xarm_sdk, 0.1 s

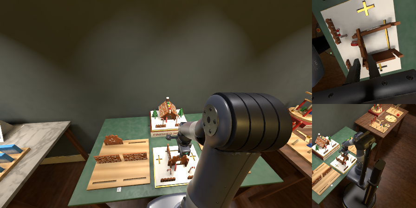R 349 -42 161, 0 0 -100, 100 -2 0, 20. Base. Camera 28 144 782, 81 -9 -59, -11 -99 0
arm.set_servo_cartesian([348.9, -41.6, 161.4, 179.9, 0.0, 88.8])
arm.set_gripper_position(152)
base.move(0.0, 0.0, 0.0)

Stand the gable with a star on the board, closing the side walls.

arm.set_servo_cartesian([357.9, -21.4, 190.3, 180.0, -0.1, 88.8])
